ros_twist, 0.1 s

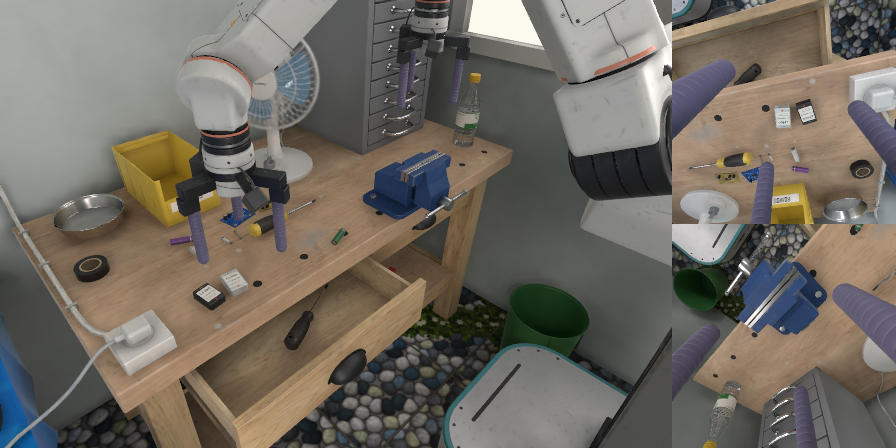R 511 49 440, 0 0 -100, 0 100 0, 116. L 471 540 345, 0 0 -100, 0 100 0, 116. Camera -23 814 763, 58 -57 -58, -69 -72 1

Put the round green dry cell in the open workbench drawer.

right_twist: {linear: {x: -0.003, y: -0.003, z: 0.000}, angular: {x: 0.00, y: 0.00, z: 0.00}}
right_gripper: {position: 0.116}
left_twist: {linear: {x: 0.002, y: 0.002, z: -0.005}, angular: {x: 0.00, y: 0.00, z: 0.00}}
left_gripper: {position: 0.076}
